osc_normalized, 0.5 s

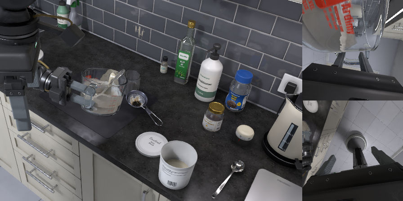R 387 8 1340, 0 0 -100, 0 -100 0, 110. L 495 309 1110, 88 -45 -14, 7 -17 98, 40. Camera 488 -435 1679, 20 77 -61, 98 -18 10

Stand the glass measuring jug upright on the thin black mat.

[0.000, 0.000, 0.000, 0.000, 0.000, 0.000, -1.00, -0.055, 0.530, -0.374, 0.243, -0.096, 0.409, -0.45]
